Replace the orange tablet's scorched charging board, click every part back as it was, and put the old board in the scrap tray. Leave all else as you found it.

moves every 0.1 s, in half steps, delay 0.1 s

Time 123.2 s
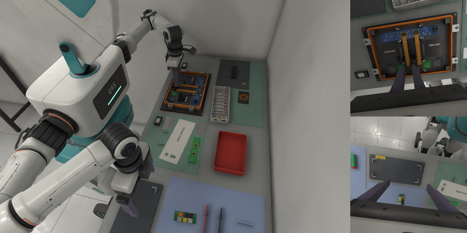C549 R466657312501600500525500597128e408597264 L491676459500600501475500403022e459621525

hold
hold
L500500500500500500478
hold
hold
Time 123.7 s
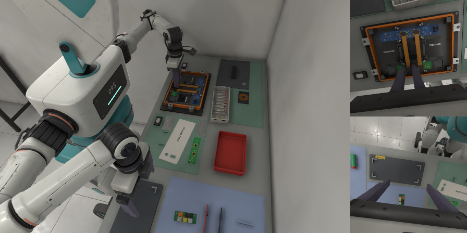C549 R466657312501600500525500597128e408597264 L491677459500600500475500403022e458621525

hold
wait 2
L500498500
L500490500
L500480500
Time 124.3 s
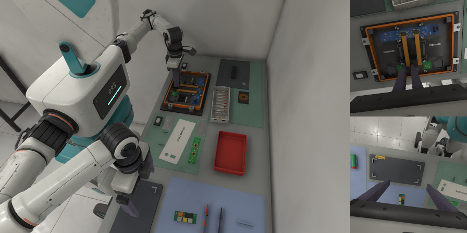C549 R466657312501600500525500597128e408597264 L491677459499600500475500403015e459621525

L500472500
L501472504
L507468517
L518468534
